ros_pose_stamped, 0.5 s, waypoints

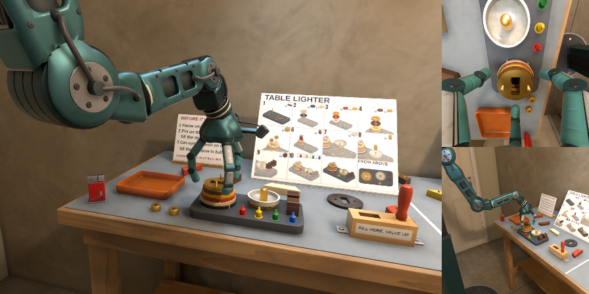R 458 -257 78, 0 0 -100, -69 72 0, 94, tips 0 -56 153, 47 27 153, -48 27 153. Base. Camera -139 -226 300, 97 -5 -24, -4 -100 4
pose: {position: {x: 0.4578, y: -0.2571, z: 0.0782}, orientation: {x: -0.374, y: 0.928, z: 0.001, w: 0.002}}
gripper: {position: 0.0937}
thumb: {thumb_x: 0.0000, thumb_y: -0.0557, thumb_z: 0.1527}
index: {index_x: 0.0474, index_y: 0.0274, index_z: 0.1526}
middle: {middle_x: -0.0476, middle_y: 0.0275, middle_z: 0.1528}
base: {forward: 0.0000, left: 0.0000, turn_left: 0.000}

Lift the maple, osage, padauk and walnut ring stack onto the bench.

pose: {position: {x: 0.4576, y: -0.2569, z: 0.0428}, orientation: {x: -0.374, y: 0.928, z: 0.000, w: 0.002}}
gripper: {position: 0.0941}
thumb: {thumb_x: 0.0000, thumb_y: -0.0556, thumb_z: 0.1528}
index: {index_x: 0.0474, index_y: 0.0280, index_z: 0.1526}
middle: {middle_x: -0.0477, middle_y: 0.0281, middle_z: 0.1528}
base: {forward: 0.0002, left: 0.0000, turn_left: 0.000}
